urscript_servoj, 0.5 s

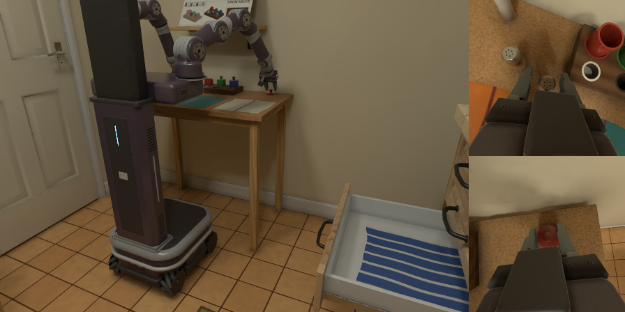R joints 16 67 -6 80 -97 -13 83, 685 -313 818, 64 5 -77, 6 -100 -1, 41. L joints -5 20 52 85 32 -19 -19, 558 180 826, 64 11 -76, 17 -99 0, 57. Torso joints 644. Base. Camera -1068 -939 1167, 83 41 -38, 44 -90 -2
servoj([0.2738, 1.1624, -0.1066, 1.3952, -1.6945, -0.2241, 1.4406]) # right
rq_move(144) # right
servoj([-0.0920, 0.3503, 0.9070, 1.4754, 0.5577, -0.3245, -0.3330]) # left
rq_move(101) # left
set_torso([0.644])
set_base([0.000, 0.000, 0.0000])

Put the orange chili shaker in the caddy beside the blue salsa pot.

servoj([0.2712, 1.2072, -0.1208, 1.3521, -1.7384, -0.2241, 1.4892]) # right
